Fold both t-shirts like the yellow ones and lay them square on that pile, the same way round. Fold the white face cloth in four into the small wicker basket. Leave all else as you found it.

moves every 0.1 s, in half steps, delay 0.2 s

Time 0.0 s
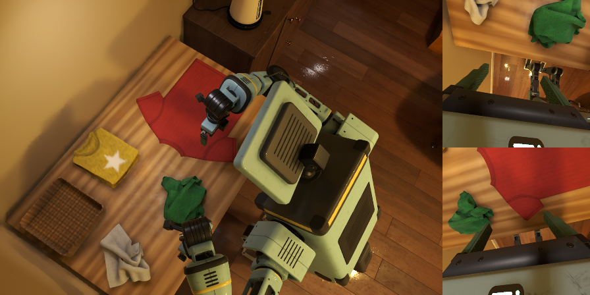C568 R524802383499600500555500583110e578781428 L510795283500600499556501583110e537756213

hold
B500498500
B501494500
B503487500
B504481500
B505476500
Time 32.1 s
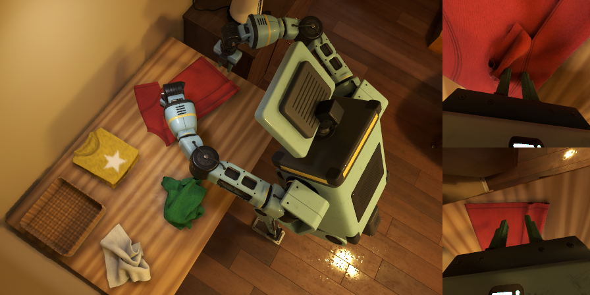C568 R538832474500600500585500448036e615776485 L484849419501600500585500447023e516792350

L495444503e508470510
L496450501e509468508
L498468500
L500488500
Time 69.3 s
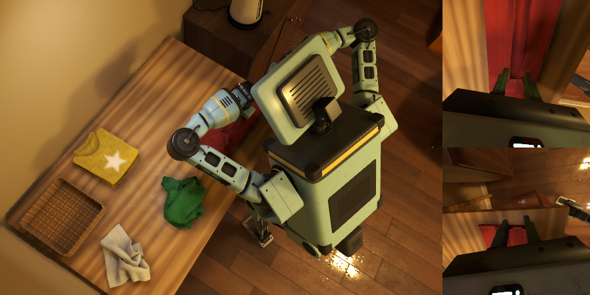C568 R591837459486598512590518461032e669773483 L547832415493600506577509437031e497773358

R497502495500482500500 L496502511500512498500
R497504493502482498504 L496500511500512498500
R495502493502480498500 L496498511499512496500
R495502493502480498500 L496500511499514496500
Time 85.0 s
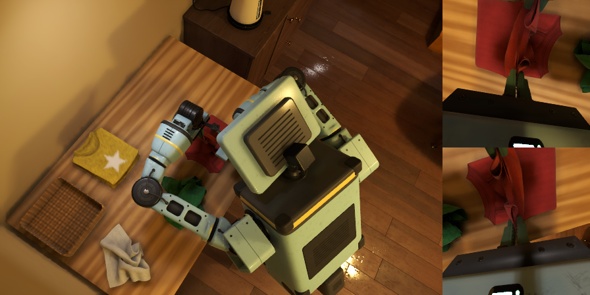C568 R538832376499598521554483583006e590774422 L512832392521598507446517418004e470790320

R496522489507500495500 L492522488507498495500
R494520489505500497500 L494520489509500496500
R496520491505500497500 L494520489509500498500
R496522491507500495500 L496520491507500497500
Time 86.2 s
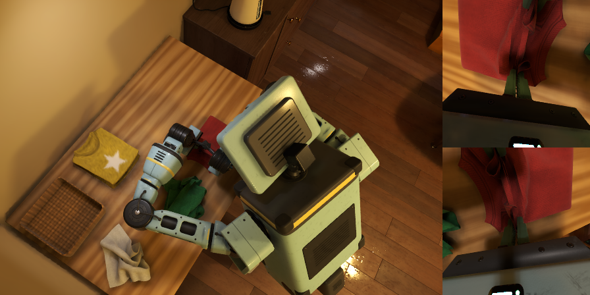C568 R535846370508593535551466579006e578780411 L509846386529593521449534421004e464800304

hold
hold
R500502500 L500504500
R500506500 L500506500
R500506498 L500506500
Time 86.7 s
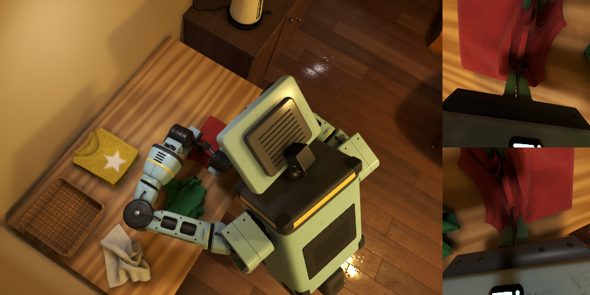C568 R535846370508593535551466579006e578781411 L509846386529593521449534421004e464800304

R500504498500500500505 L498504502500500500515
L498502500500500500507
hold
hold
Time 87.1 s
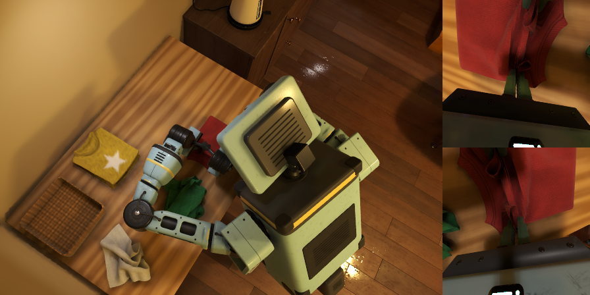C568 R535847370508593535551466579011e578781411 L509847386529593521448534421011e464801304

hold
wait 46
Re499516504
Re499530506 Le498496498
Re499536506
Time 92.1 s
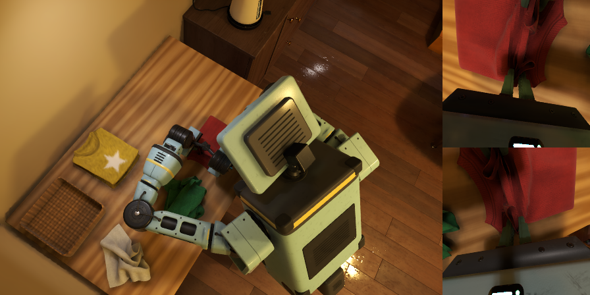C568 R535847370508593535551466579011e578781411 L509847386529593521448534421011e464801304

R500498500500500500511 L500498502500500500511
hold
L500500500
hold
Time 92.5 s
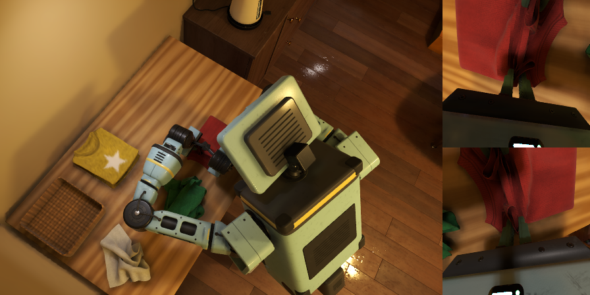C568 R535847370508593535551466579015e578787412 L509847386529593521448534421019e464800304

hold
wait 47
R498500500 L500500498
R497500495498500502500 L497500495498500502500
R494500489495500503500 L494500491495500503500
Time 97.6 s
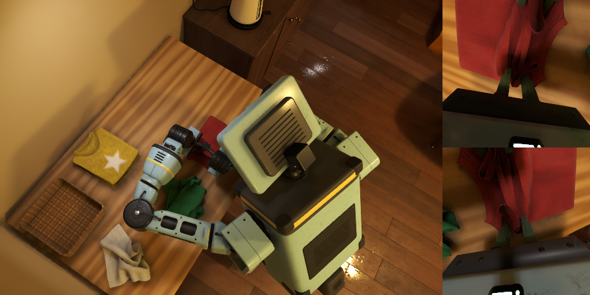C568 R535847370508593535551466579022e578787412 L509847386529593521449534421022e464800304

R491500484495500503500 L491500484495500503500
R487500481495500503500 L488500479495500503500
R486498477495500503500 L486498479495500503500
R486498477495500503500e492516490 L486498479495500503500
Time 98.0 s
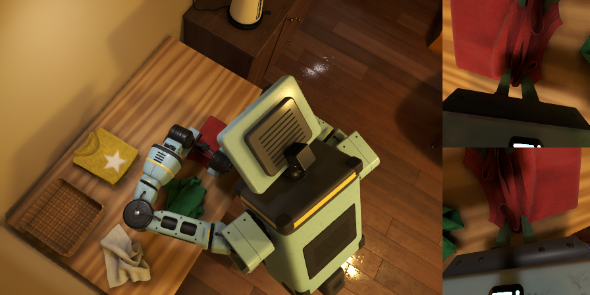C568 R534847368507594532552469580022e577787411 L508847384527594519448531420022e464799303

R488500479495500503500e491528492 L488498479495500503500
R491500484495500503500e495520495 L489498484495500503500
R492496488495500503500e498506498 L492496488495500503500
R493492493493500503505e502498502 L495494493493500503505
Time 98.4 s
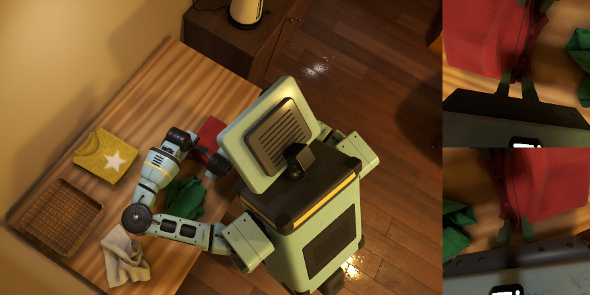C568 R531847363504596529553473581022e575791409 L505847380525595516447527420022e463799300

R497490495491500502500e506492509 L497492493491500504500
R498480498489500504503e511476514 L498480498489500504500
R498470498489500506500e515458515 L500470498489500504500
R500462498489500504500e515462515 L500462498489500504500
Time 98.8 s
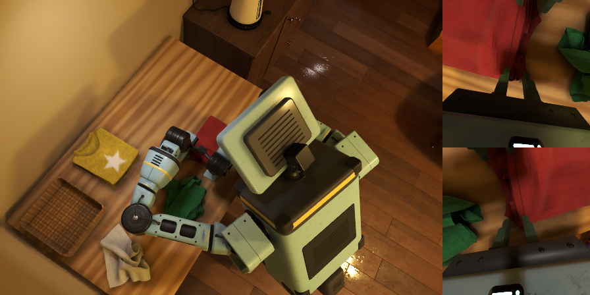C568 R529845362502597524553478582027e575791410 L503845378522597511447522418027e463797301

R500456500489500504500e512474512 L498456498489500506500
R498450500489500504504e513480515 L498450500487500504503e507468526
R498442500489502504500 L500442502489500504500
R500454508489500502511 L493450493491496504500
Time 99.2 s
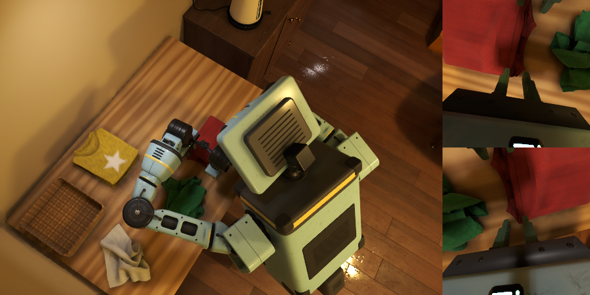C568 R529838361499599516554487583026e578784413 L503838377519598503446513417027e464793305

R502480523494500501500 L480472478493484505500
R502494533496500499508 L467482469495476505500
R501498535496500497500 L464486467495474505500
R501498535496500497509 L466484465495474505500
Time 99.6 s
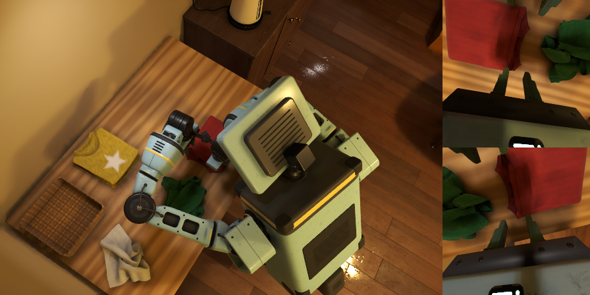C568 R530828363496599510554494584039e582781416 L501828375516599498450506414030e465786307

R501498535496500499500 L468484467495474503500
R501498535496500499508 L466484467495476503500e497488461
R501500535496500499500 L466484467497476506500
R501498535496502497509 L466484465497474506500
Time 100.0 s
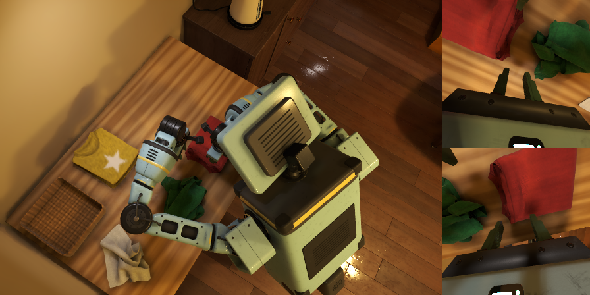C568 R530828371498600507554496584056e586782421 L494824368513599497468502405030e464785299

R501498535496502497500 L466484465495474505500
R501498535496500499508 L466486465495474505500
R501498535496500499500 L468486467495474503500
R501498535496500499509 L466484467495474503500
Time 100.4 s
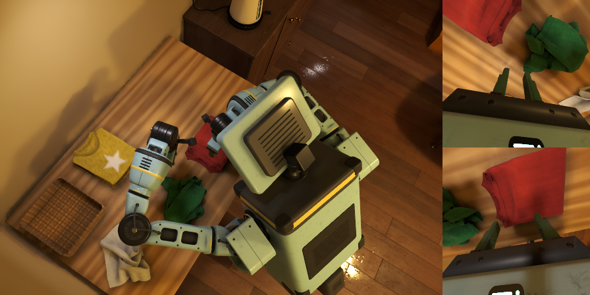C568 R530828379499600504555497584073e590783425 L486821361510599497487498401030e463783290

R501498535496500499500 L466484467495476505500
R503498529496500499500 L475488473497480506500e503492476
L488494488e502492488
hold
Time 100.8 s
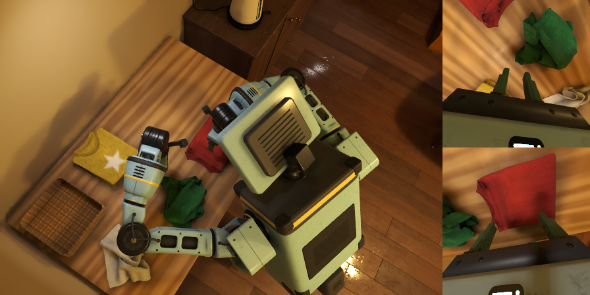C568 R531827386499600501554500584090e595785429 L479818354508600495506495400030e463783284

hold
hold
hold
hold
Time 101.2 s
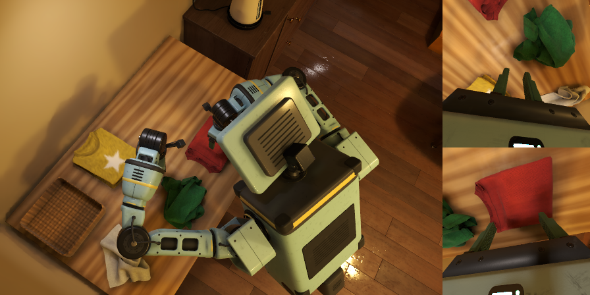C568 R531827388500600500555501584090e596785430 L477817352507600495510495401030e463782282

R498500500
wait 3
B501498500
B502493500
B504485500
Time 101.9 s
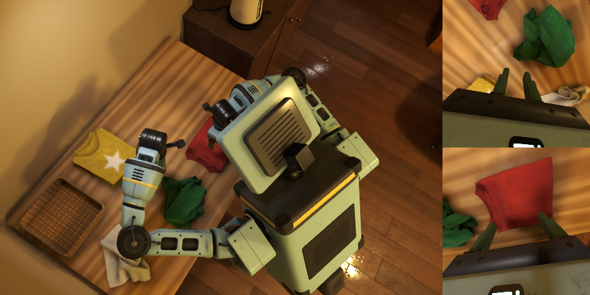C568 R531827388500600500555500584090e595785430 L477817352507600495510495401030e463782282

B507478500
R504500503500500500500 B509473500
B510470500
B510468500
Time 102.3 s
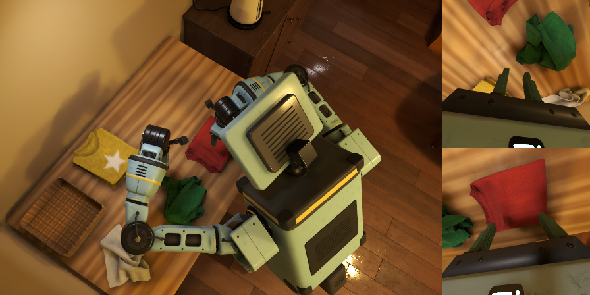C568 R534827392500600500554500584090e599785434 L481817357507600495510495401030e466782287

B510468500
R500500500 B509471500
B508475500
B506481499
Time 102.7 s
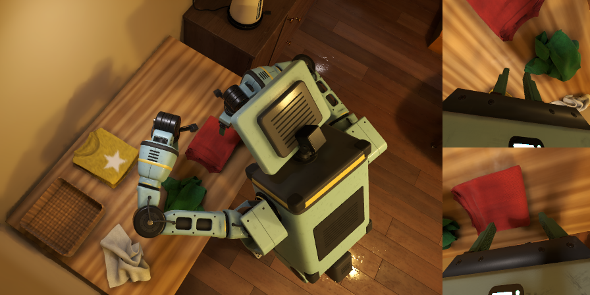C568 R543827405500600500555500584090e607785446 L489817369507600495510495401030e474782299

B504488499
hold
hold
R500500500500502500503 L500502498500498500504 B500500500
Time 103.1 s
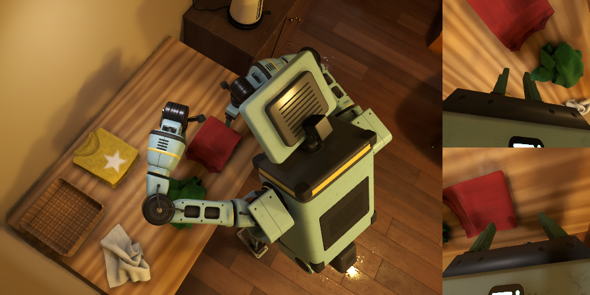C568 R548827413500600500555500584090e612785454 L494817377507600495510494401030e480782307

R512498512498514500500 L519502506500490500500
R523496527498526500494 L538504513500484502508
R527496532498530498500 L544506515502480502500
R525496529496532497500 L542508512502478502505
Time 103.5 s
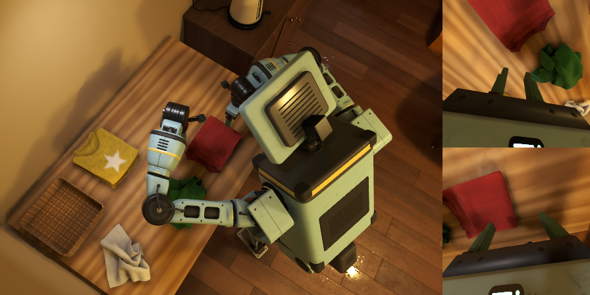C568 R549827413500600499558501581093e613785455 L495817377507600495513494401034e480782307

R525496529496532499500 L541510512500478502500
R525494531496532499500 L541512512500478502504
R525494531496532497500 L539512511502478500500
R525496531496532497497 L537514511502478500505e501494515
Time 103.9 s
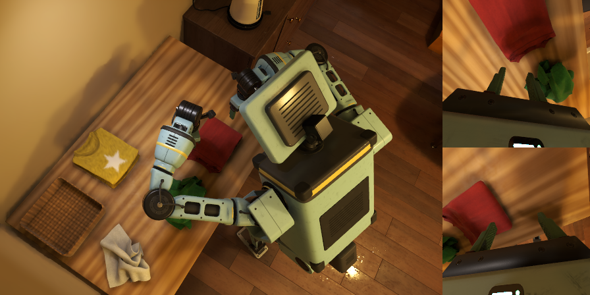C568 R554826420500600497576502565087e620785460 L505819380506600497529495404044e480781311

R525496531498532498500 L535516511500478502500e503490519
R527496532498532498495 L533516510500478502504
R527496530496532499500 L529516508502480502500
R525494529496530499500 L527516507502480502505
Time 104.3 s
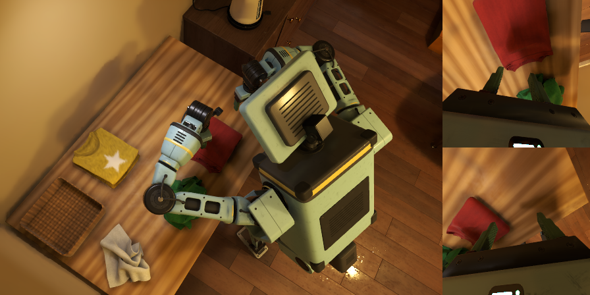C568 R560825427500600495589502545084e628785463 L513822382505600498544496411053e480780315

R525496531496530497500 L527518507500478500500
R525496531498532498500 L525520509500478500504
R525496531498532498500 L521520508502478502500
R525494529496532499497 L519520506502478502505
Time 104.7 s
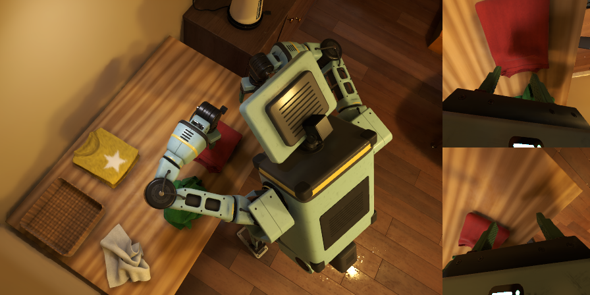C568 R566824433500600492597502523082e636786466 L519826384504600499558497419062e480780319

R525494531496532499500 L518522503500478502500
R525496531496532497500e535492507 L513522505500480502504
R525496529496530497500 L511522504502480502500
R525496529498530500497 L510524502502478502505
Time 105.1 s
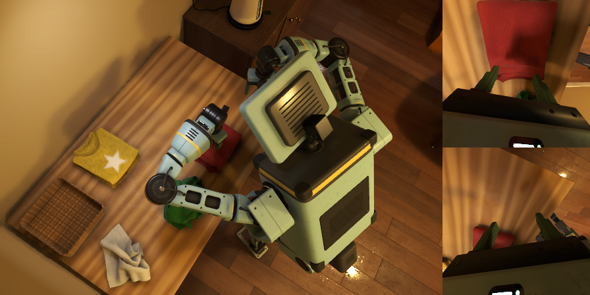C568 R571823440498599490600501498079e644786469 L524830385502600499571498430071e481781322

R525498531498532498500 L506526501500478500500
R524494533498532498500 L504522503500480500500
R525496531496532499500 L502528500500488502500
R525496529496532499500 L500534500
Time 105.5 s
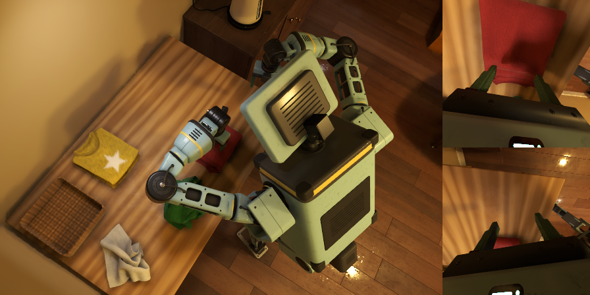C568 R577822446497599488597500475076e652785470 L526835386501600500582499442080e481781324

R525496531496530497500 L500538500
R523494531498530498496 L500542500
R523494531498532498500 L500542500
R525496531496532499496 L500540500
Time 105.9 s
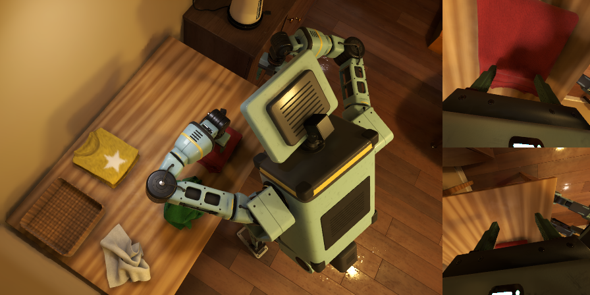C568 R582821453495599486588498452076e660785470 L526842386500600500585500447080e481785325

R527496532496532499500 L500530500e496510497
R527496532498532498500e533496498 L500520500e496504497
R525494531498532498500e531492498 L500510500e500504502
R521494528498530500500e527496497 L500504500500500500500e498498498
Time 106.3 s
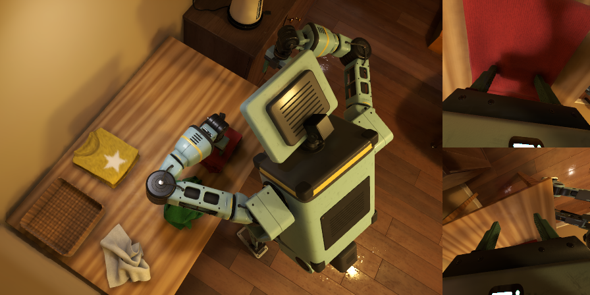C568 R588820460493599485574496433071e667786470 L526851386500600500585500447080e480789325

R513498519498518500503 L500504500
hold
R500502500500500500496
hold
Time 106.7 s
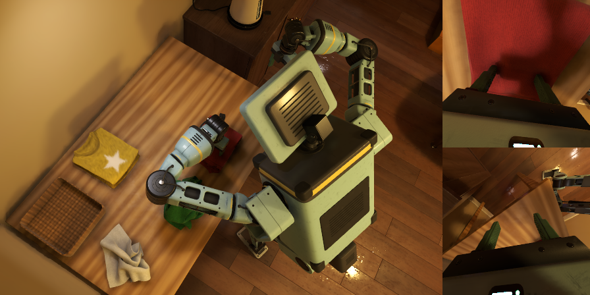C568 R592819465490599486559494419074e672785469 L526851386500600500585500447080e480788325

R500500500
hold
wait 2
R506502511490510498500 L505504505
R514506523482522497500 L510506512
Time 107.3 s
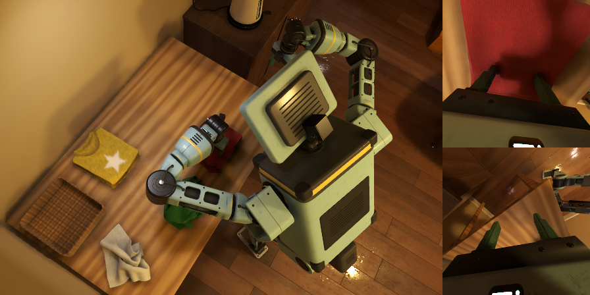C568 R593819465490599486559494419070e672785469 L526851386500600500585500447080e480789325

R519508530478526498500 L515506517
R519508528478526498500 L519504520
R517508528478528498500 L520504522
R515508527480528498500 L522506525
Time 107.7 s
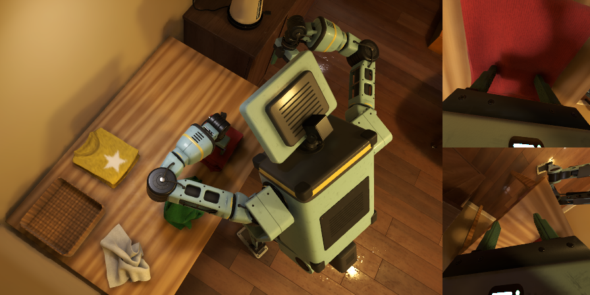C568 R595820469489597476548484414070e675787469 L527852388500600500585500447080e481789328

R516510525480526498500 L523506527
R514510523478526498500 L527504530
R512510523478526498500 L529504532
R510510522480526498500 L529506532500500498500
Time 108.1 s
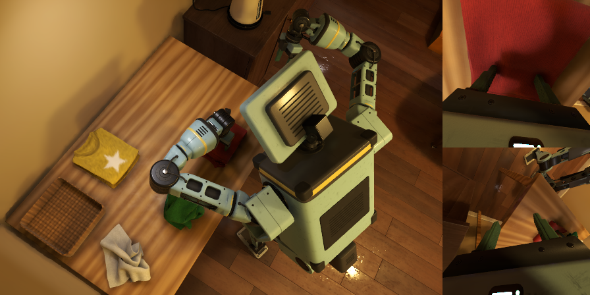C568 R599822475484592464530470410070e678790469 L532852393500600500585500447080e483789335

R509510518480526498500 L530506534
R509512516478526498500 L532504537e522494547
R505512515478526498500 L534504537e522498547
R504512513480526498500e513506498 L535504539e526500548
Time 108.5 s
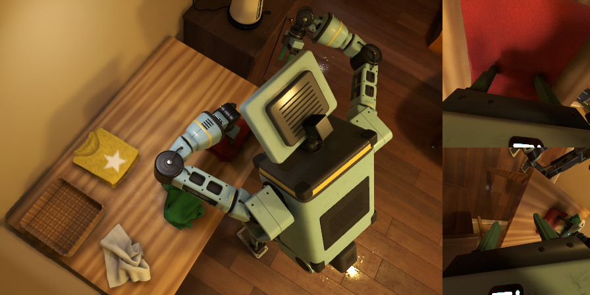C568 R601824479477585453512455412070e680793469 L538852399500600500585500447080e486789344

R501512506480526498500 L535504539
R499510504480526498500 L537504542
R498516500480518498500 L537506542
R498514500482508501500 L537504542
